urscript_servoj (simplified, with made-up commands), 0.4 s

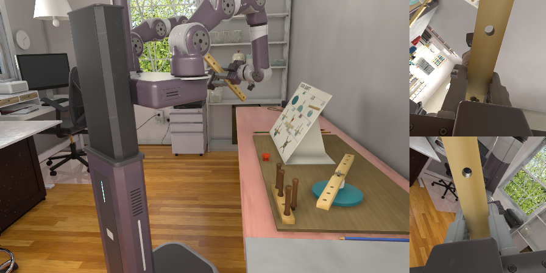R joints 6 48 17 106 -95 -91 -42, 413 0 375, 1 100 0, 64 0 77, 29. L joints 6 66 4 96 -96 -92 144, 465 7 331, 0 -100 0, 64 0 77, 29. Torso joints 825. Base. Camera -542 -860 472, 67 68 -30, 71 -71 -4
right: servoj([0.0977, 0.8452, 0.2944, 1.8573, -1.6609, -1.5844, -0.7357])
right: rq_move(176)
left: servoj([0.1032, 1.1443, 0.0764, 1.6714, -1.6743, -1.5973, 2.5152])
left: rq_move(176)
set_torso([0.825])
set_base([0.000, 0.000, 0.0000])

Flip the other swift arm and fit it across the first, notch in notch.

right: servoj([0.0985, 0.8457, 0.2947, 1.8572, -1.6619, -1.5864, -0.7369])
right: rq_move(198)
left: servoj([0.1015, 1.1437, 0.0766, 1.6724, -1.6724, -1.5976, 2.5155])
left: rq_move(198)
set_base([0.001, -0.034, 0.1721])
